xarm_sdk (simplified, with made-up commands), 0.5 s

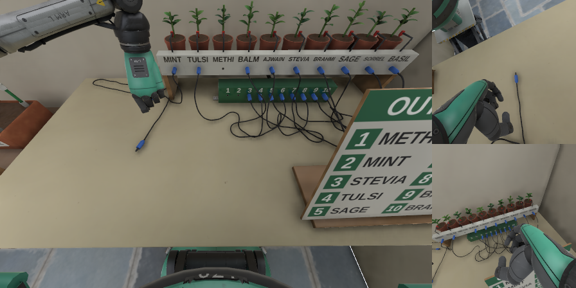R 365 -289 426, 21 61 -76, 83 -52 -20, 14, tips 17 26 106, 17 68 108, 6 43 74, -10 41 66, -22 39 60. L 530 205 128, 42 21 -88, 87 19 46, 14, tips 17 -27 106, 17 -68 107, 6 -43 74, -10 -40 66, -21 -39 59. Base. Head 0 43. Camera 171 0 409, 57 0 -82, 0 -100 0
right.set_servo_cartesian([365.2, -289.4, 425.6, -165.5, -38.1, 48.8])
right.set_gripper_position(127)
right.move_thumb(16.8, 26.2, 106.0)
right.move_index(17.5, 67.7, 108.0)
right.move_middle(6.1, 43.3, 74.2)
right.move_ring(-9.5, 40.7, 65.9)
right.move_little(-21.5, 39.3, 59.9)
left.set_servo_cartesian([530.5, 204.7, 127.9, 152.3, -6.0, 105.6])
left.set_gripper_position(123)
left.move_thumb(17.2, -26.7, 106.4)
left.move_index(17.2, -67.7, 107.4)
left.move_middle(6.4, -43.4, 73.9)
left.move_ring(-9.6, -39.9, 65.8)
left.move_little(-21.4, -39.4, 59.3)
base.move(0.0, 0.0, 0.0)
head.move(0.1, 42.9)

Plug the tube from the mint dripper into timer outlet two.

right.set_servo_cartesian([365.2, -289.2, 425.7, -165.5, -38.1, 48.8])
right.move_thumb(16.8, 26.7, 105.3)
right.move_index(16.6, 67.6, 107.8)
right.move_middle(6.1, 43.4, 74.3)
right.move_ring(-9.6, 40.0, 65.4)
right.move_little(-21.4, 39.3, 60.0)
left.set_servo_cartesian([514.0, 215.4, 107.3, 157.9, -8.8, 125.8])
left.set_gripper_position(124)
left.move_thumb(16.6, -26.6, 106.3)
left.move_index(17.1, -67.6, 107.4)
left.move_middle(6.4, -43.7, 73.8)
left.move_ring(-9.7, -39.9, 65.9)
left.move_little(-20.8, -39.5, 58.4)
base.move(0.1, 0.0, 0.0)
